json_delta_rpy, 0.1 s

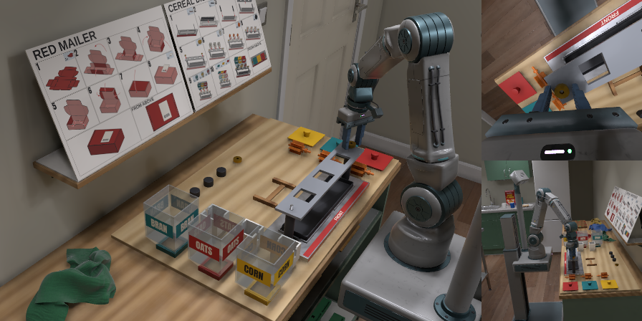R 367 -245 160, 0 0 -100, 42 91 0, 41. Base. Camera -115 1111 967, 46 -71 -54, -82 -57 4

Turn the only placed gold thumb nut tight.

{"arm": {"position": {"x": 0.4, "y": 0.0, "z": 0.0}, "rotation": {"roll": -0.1, "pitch": 0.0, "yaw": 11.8}}}
